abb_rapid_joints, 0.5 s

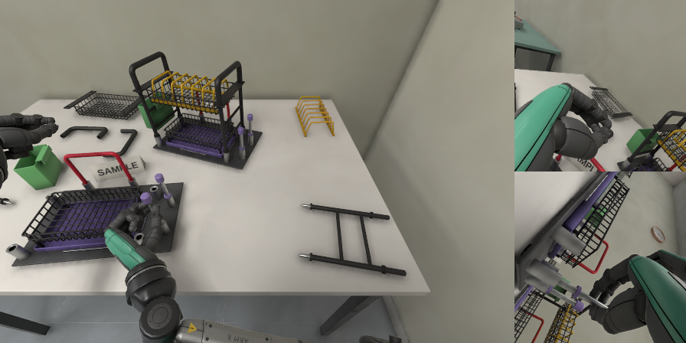R joints 31 -1 -77 98 -61 -49 -15, 431 224 113, 100 -7 1, 7 100 2, 5, tips 15 36 124, 23 56 125, 6 57 125, -10 40 60, -21 39 54. L joints 7 13 26 139 9 -60 75, 514 391 259, 89 -27 -37, -35 -92 -19, 0, tips 16 -45 121, 24 -54 125, 6 -52 124, -9 -40 58, -21 -37 54. Torso joints 198. Base. Head 0 34. Camera 167 0 487, 71 0 -71, 0 -100 0
T_ROB_R: MoveAbsJ [30.6,-1.0,-77.4,97.8,-60.5,-49.3,-15.1], vmax, fine, tool0;
T_ROB_R: g_MoveTo 5.2;
T_ROB_R: Set_thumb [14.6,36.3,123.7];
T_ROB_R: Set_index [23.4,56.3,124.9];
T_ROB_R: Set_middle [6.3,56.7,124.9];
T_ROB_R: Set_ring [-9.8,40.1,59.5];
T_ROB_R: Set_little [-20.8,38.6,54.4];
T_ROB_L: MoveAbsJ [6.7,13.0,26.2,138.7,9.4,-60.4,75.2], vmax, fine, tool0;
T_ROB_L: g_MoveTo 0.0;
T_ROB_L: Set_thumb [15.9,-44.9,121.0];
T_ROB_L: Set_index [23.5,-54.3,125.3];
T_ROB_L: Set_middle [5.5,-52.0,123.5];
T_ROB_L: Set_ring [-9.4,-40.5,58.1];
T_ROB_L: Set_little [-20.8,-37.4,53.9];
Set_torso [197.7];
Set_base [0.0,0.0,0.0];
Set_head [0.0,34.4];

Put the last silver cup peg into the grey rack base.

T_ROB_R: MoveAbsJ [29.9,-0.7,-78.1,93.9,-64.9,-47.8,-9.7], vmax, fine, tool0;
T_ROB_R: g_MoveTo 0.0;
T_ROB_R: Set_thumb [15.8,47.7,120.3];
T_ROB_R: Set_index [22.0,50.6,122.8];
T_ROB_R: Set_middle [5.9,51.8,122.5];
T_ROB_R: Set_ring [-10.0,40.3,59.1];
T_ROB_R: Set_little [-20.8,39.4,53.8];
T_ROB_L: Set_thumb [16.1,-47.9,119.9];
T_ROB_L: Set_index [23.3,-53.0,124.8];
T_ROB_L: Set_middle [5.5,-50.3,122.8];
T_ROB_L: Set_ring [-9.6,-40.6,57.8];
T_ROB_L: Set_little [-20.3,-37.3,54.0];
Set_base [-0.1,0.1,0.0];
Set_head [-0.1,34.4];
